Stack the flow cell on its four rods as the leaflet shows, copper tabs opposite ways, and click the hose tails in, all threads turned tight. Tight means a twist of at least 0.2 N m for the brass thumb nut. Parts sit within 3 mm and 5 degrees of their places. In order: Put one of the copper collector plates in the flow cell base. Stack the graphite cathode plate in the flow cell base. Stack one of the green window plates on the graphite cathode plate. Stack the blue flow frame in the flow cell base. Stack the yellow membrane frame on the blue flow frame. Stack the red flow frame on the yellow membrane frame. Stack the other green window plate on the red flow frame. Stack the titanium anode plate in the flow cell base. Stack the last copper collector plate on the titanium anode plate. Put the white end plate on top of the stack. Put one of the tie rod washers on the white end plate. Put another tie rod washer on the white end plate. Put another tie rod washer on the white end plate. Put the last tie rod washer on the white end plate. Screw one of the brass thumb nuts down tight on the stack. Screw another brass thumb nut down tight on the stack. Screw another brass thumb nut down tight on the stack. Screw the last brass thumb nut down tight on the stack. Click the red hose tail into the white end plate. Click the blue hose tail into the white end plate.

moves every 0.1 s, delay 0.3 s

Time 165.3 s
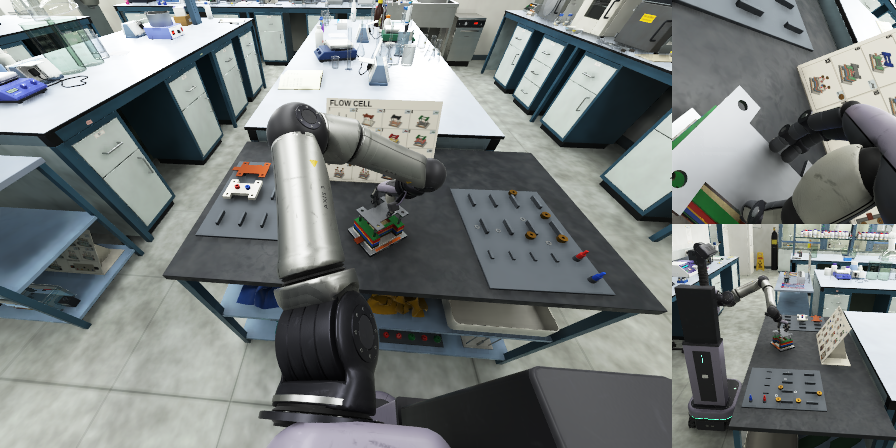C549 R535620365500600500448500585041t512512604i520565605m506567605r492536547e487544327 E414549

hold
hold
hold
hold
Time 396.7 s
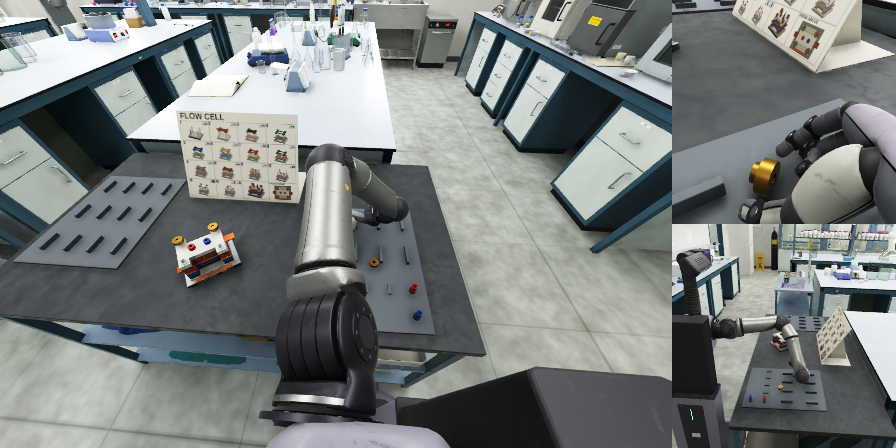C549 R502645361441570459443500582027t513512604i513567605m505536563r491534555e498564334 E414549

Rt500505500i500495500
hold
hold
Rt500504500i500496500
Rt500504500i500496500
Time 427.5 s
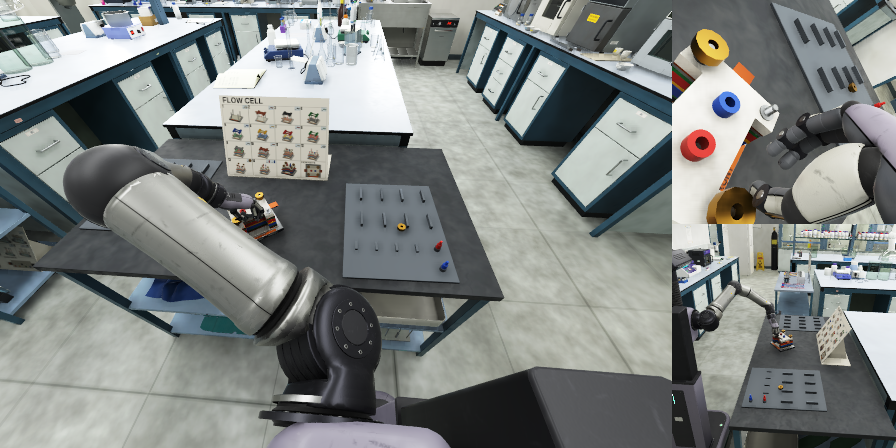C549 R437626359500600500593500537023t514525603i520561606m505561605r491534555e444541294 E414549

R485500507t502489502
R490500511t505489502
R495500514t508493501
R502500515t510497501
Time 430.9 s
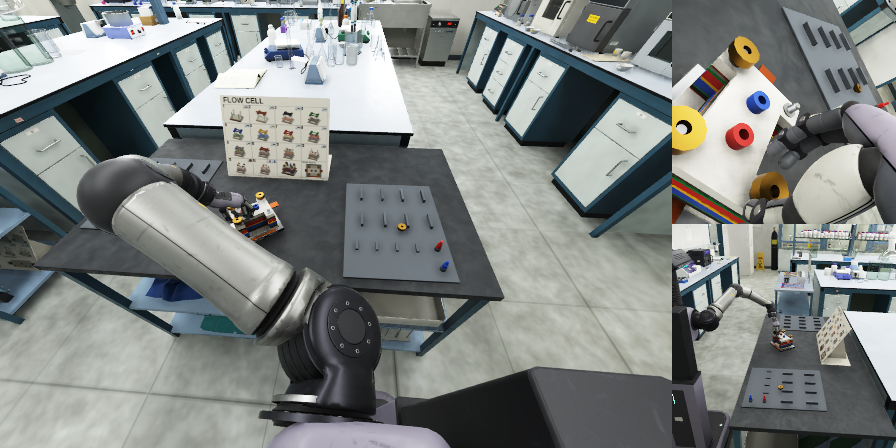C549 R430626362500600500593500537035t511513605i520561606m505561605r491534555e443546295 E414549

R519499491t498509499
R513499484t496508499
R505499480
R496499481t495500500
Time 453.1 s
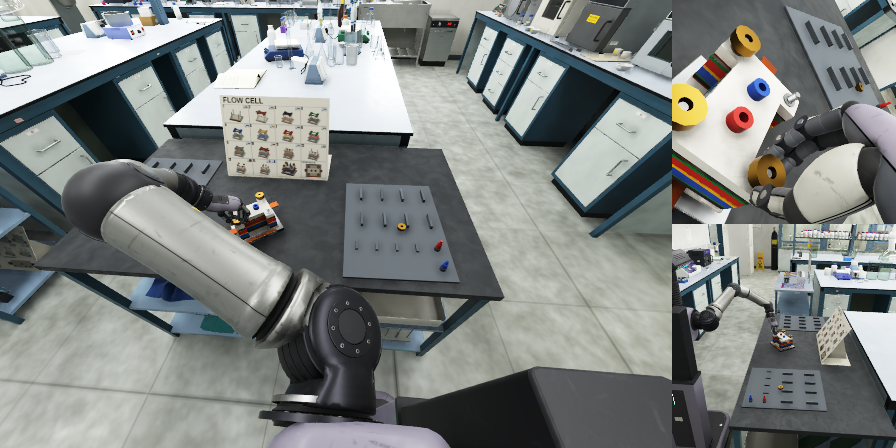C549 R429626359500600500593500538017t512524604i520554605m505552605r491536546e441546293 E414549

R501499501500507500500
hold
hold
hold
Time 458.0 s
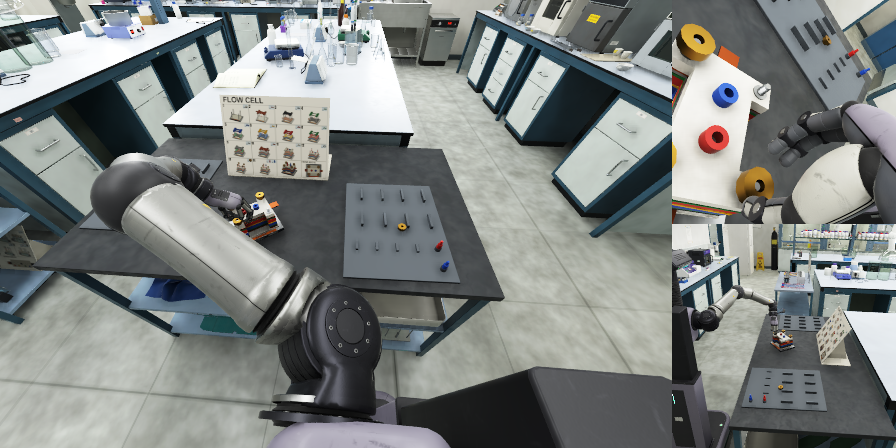C549 R432623359499600500600501509035t512515604i520563605m505563605r491534556e443549297 E414549

R573498508501477499500
R573499507501477499500e525472501
R573500507501477499500
R572502505500477500500
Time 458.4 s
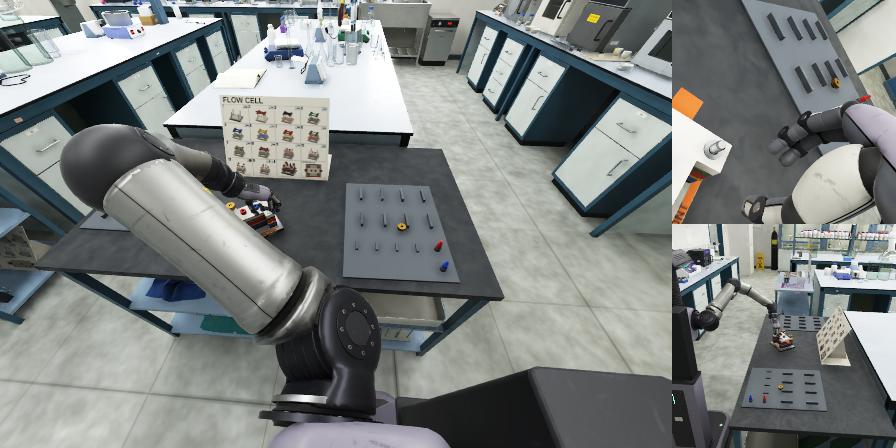C549 R453620363499600500595501532035t512515604i520563605m505563605r491534556e448536294 E414549

R572504505500477500500
R572506504500477499500
R572507503500477499500
R571508502501477499500
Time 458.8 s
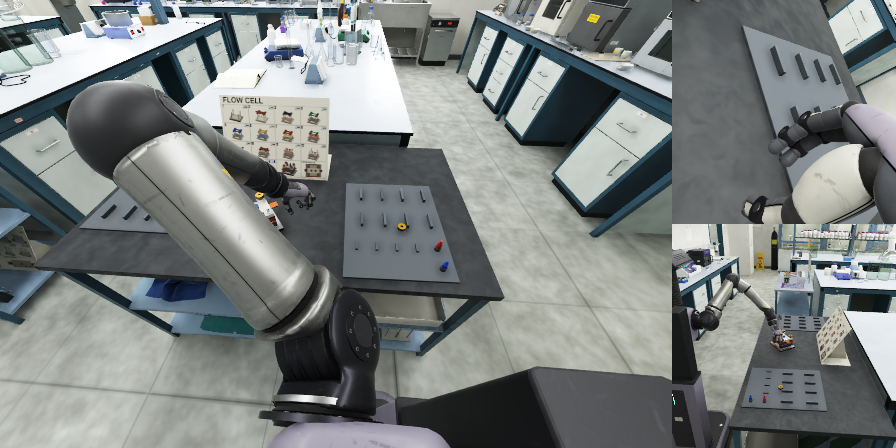C549 R477621366499600500583500556035t512515604i520563605m505563605r491534556e456527295 E414549

R571508502501477500500
R571508501501477500500
R572508501501477500500e548504533
R572508500501477500500e544513534
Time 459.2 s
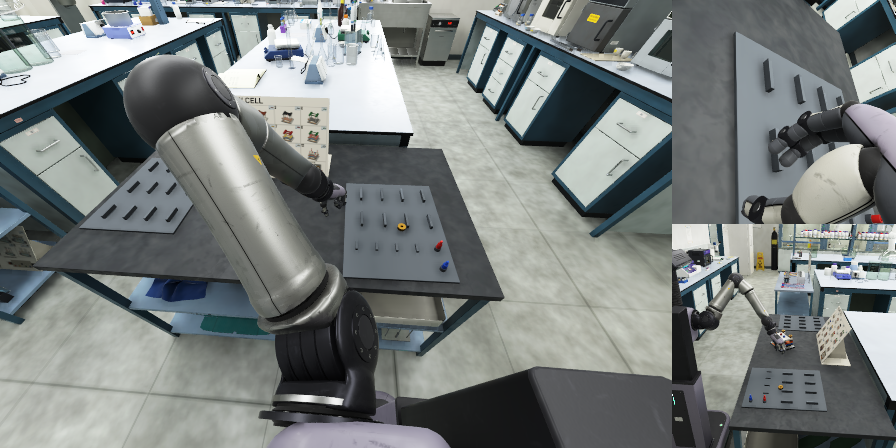C549 R501623367500600500565500576035t512515604i520563605m505563605r491534556e466524301 E414549

R571509500501476500500e534525537
R571509498500476500500e524540541
R569509497500476499500e520554544
R566510496500477499500e522564543
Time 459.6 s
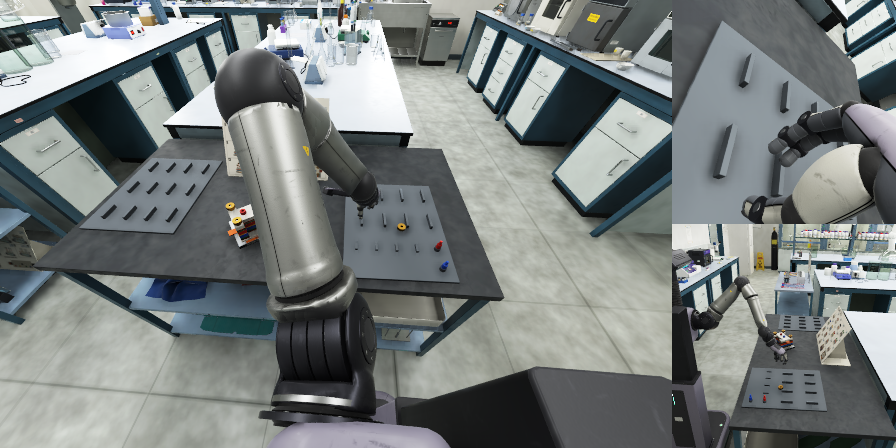C549 R526626368499600501543499590035t512515604i520563605m505563605r491534556e480525312 E414549

R552515496500482500500e524558534
R535520497500488500500
R517517498
R507509499501497500500
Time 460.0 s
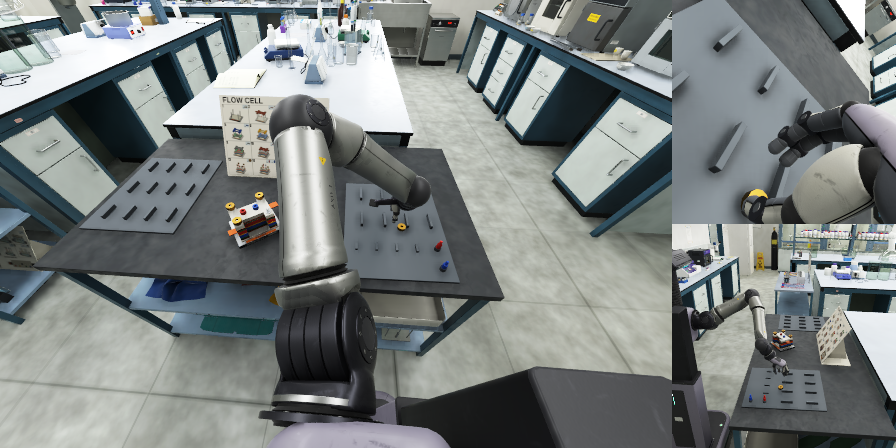C549 R549630368500600501516499599035t512515604i520563605m505563605r491534556e488541326 E414549

R501503499
hold
hold
hold
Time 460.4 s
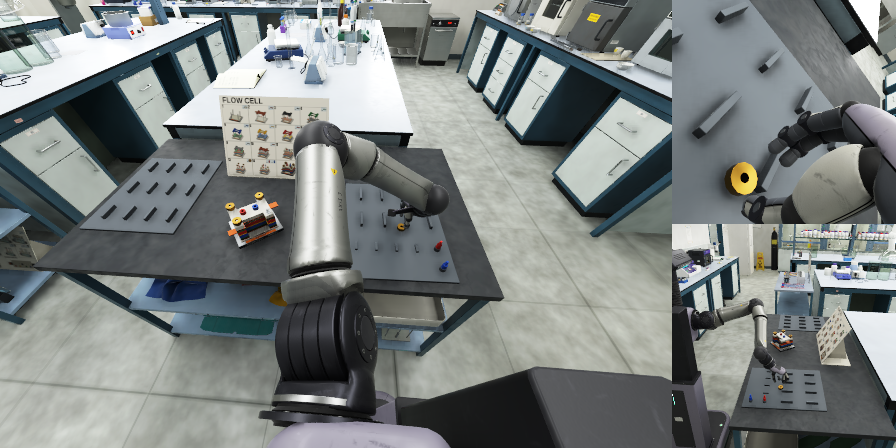C549 R555635367499600501508499600035t512515604i520563605m505563605r491534556e494553331 E414549

hold
hold
R498499499
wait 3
R499506501
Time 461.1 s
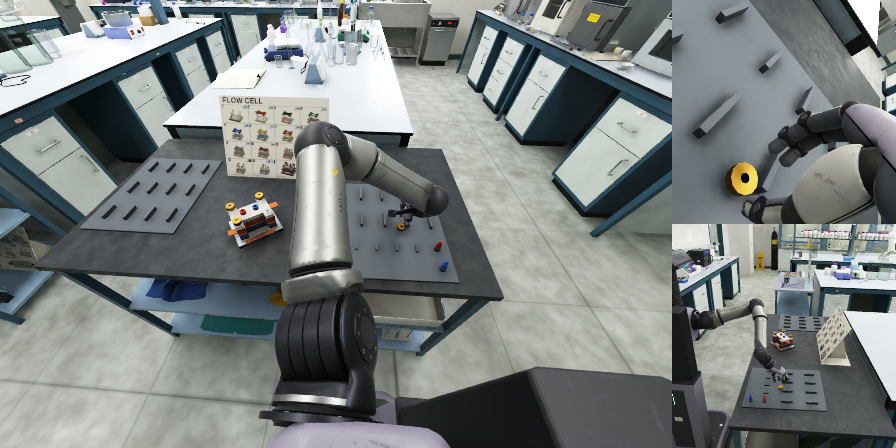C549 R555635367499600501508499600035t512515604i520563605m505563605r491534556e495553332 E414549

R500514503499499499500
R500519504e504514504
R499519503e503515504
R499517501e503515504
R499516500
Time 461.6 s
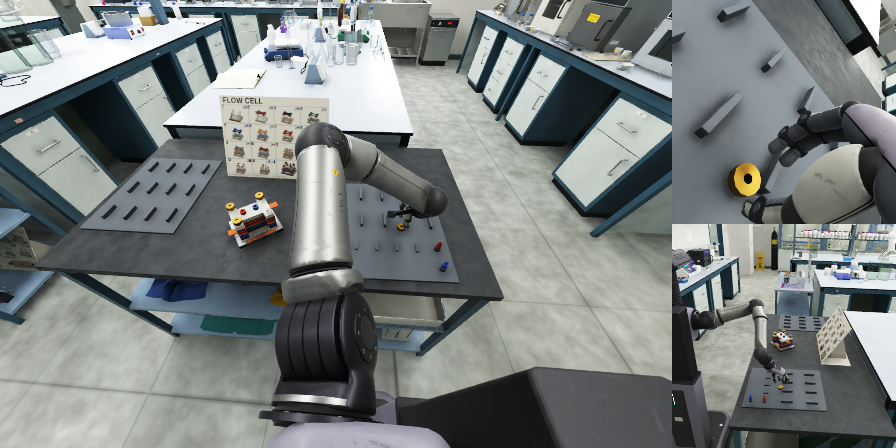C549 R555637368500600501508499600035t512515604i520563605m505563605r491534556e495554332 E414549

R500511499
hold
hold
hold
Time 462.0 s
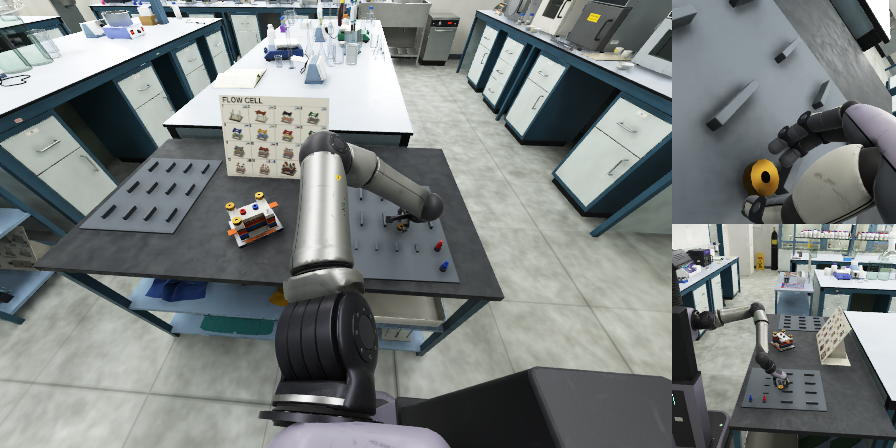C549 R555643369500600500507500600035t512515604i520563605m505563605r491534556e496558333 E414549

hold
Rt500506500i500495500m500495500
hold
Ri500495500m500495500
Rt500505500i500495500m500495500
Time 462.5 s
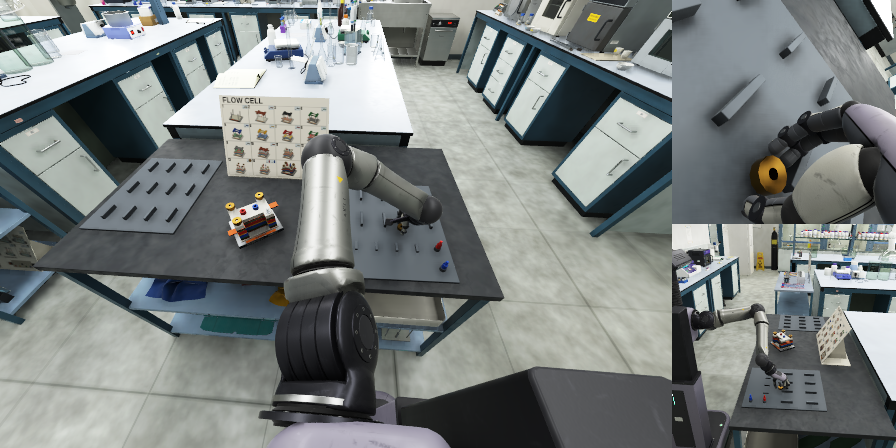C549 R555645369500600500507500600035t512515604i520563605m505563605r491534556e497559333 E414549

Rt500504500i500495500m500495500
Rt500504500i500495500m500495500
Rt500503499i500499499m500499499
Rt501509498i499497499m500497499r500500498
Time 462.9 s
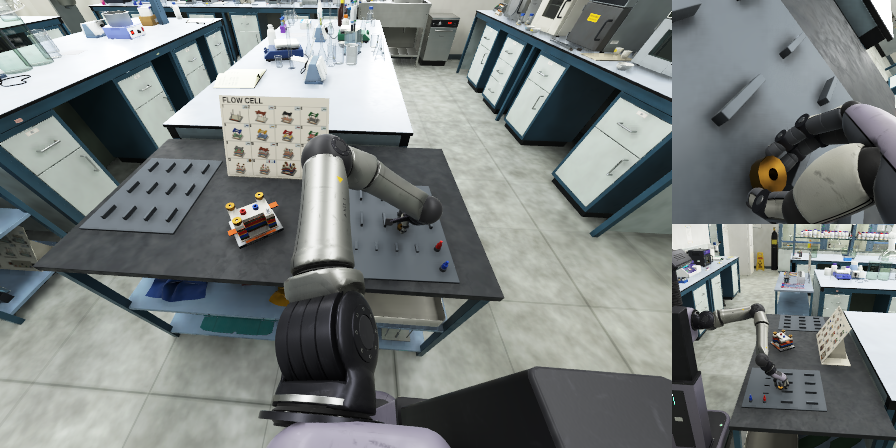C549 R555645369500600500507500600023t513522605i520557605m505557605r491534556e497559333 E414549

Rt501514496i499495498m500495497
Rt501514496i499494499r500500497
Rt501514496i499492498m500493497
Rr500500498
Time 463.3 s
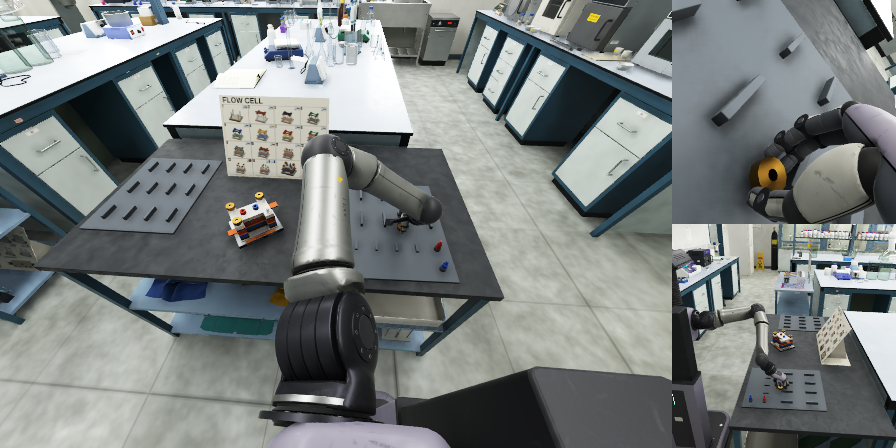C549 R555645369500600500507500600021t513522604i520556605m505556605r491534555e497559333 E414549

Rr500500498
Rr500500498
hold
Rr500500498
R499497499
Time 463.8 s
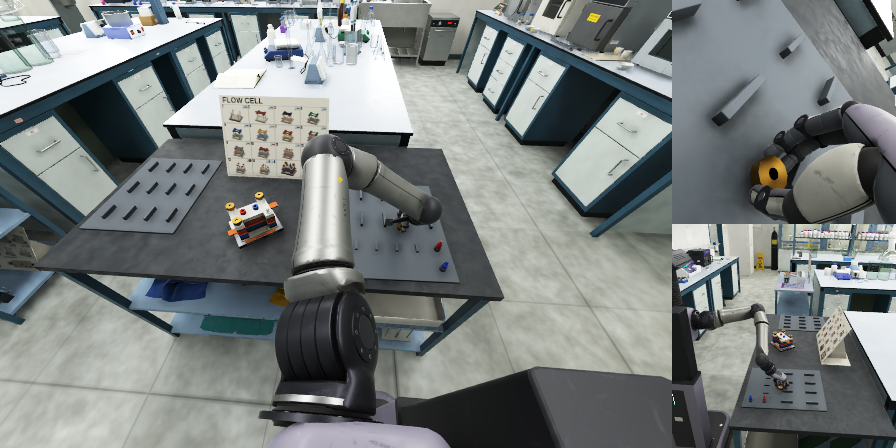C549 R555645369500600500507500600020t513524604i520556605m505556605r492534551e497559333 E414549

R497489499
R493480499r500501498
R479476500501501500500
R463477500500503500500
R447479501500504500500
R437479501500504500500r500501499
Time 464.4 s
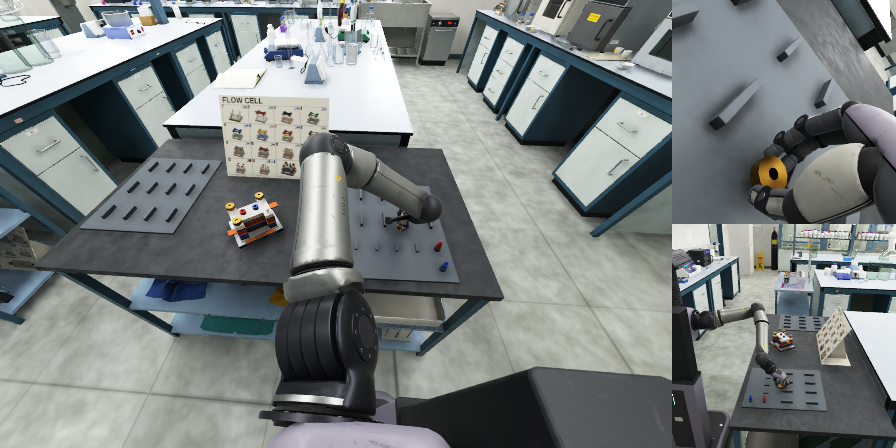C549 R555643369500600500507500600020t513524604i520556605m505556605r492534549e495558333 E414549

R432479501500504500500
R431480500500504500500e461462466
R431480501500505500500e464466463
R431480502499505500500e467469461
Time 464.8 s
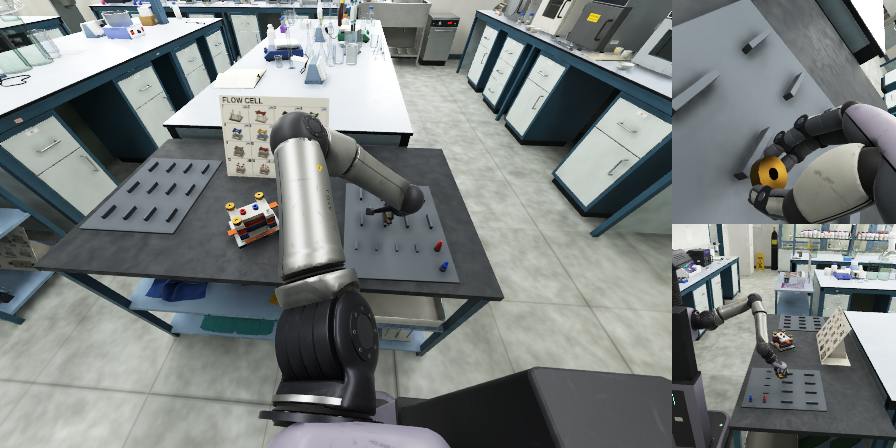C549 R540635369500600501511499599020t513524604i520556605m505556605r491535548e485546327 E414549

R431480502499505500500e471473460
R431480502500504500500e478474461
R431480501500504500500e487473462
R431480500500504500500
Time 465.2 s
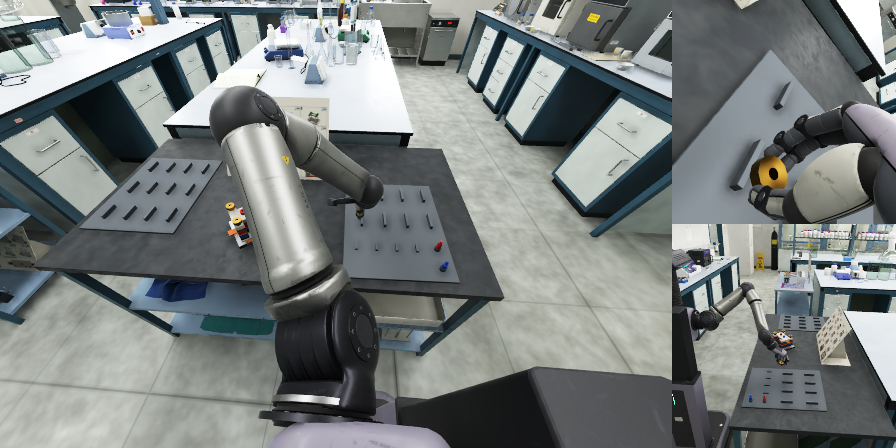C549 R517629370500600501517499599020t513524604i520556605m505556605r491536547e472534316 E414549

R431480499500504501500
R431480499500504501500
R430482500500505501500
R430487500500505500500
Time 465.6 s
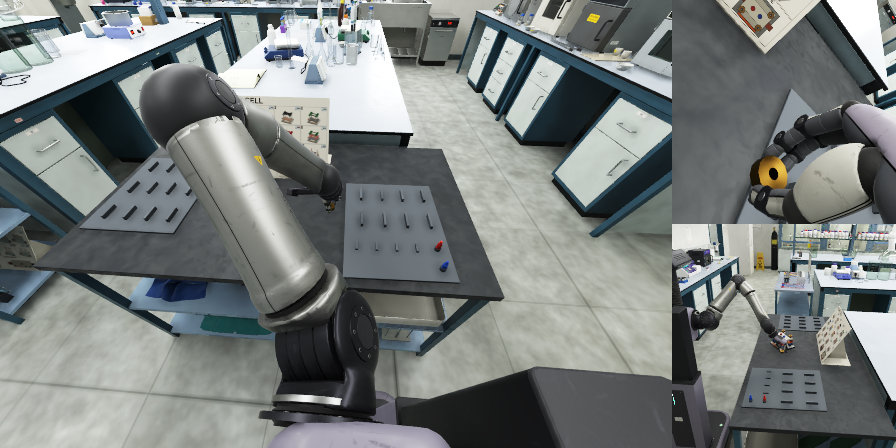C549 R494623371500600500522500598020t513524604i520556605m505556605r491536547e466526303 E414549

R430494500500505500500
R432500500500504500500e487510505
R444508500500503500500e483515508
R460513500500503501500e483516508
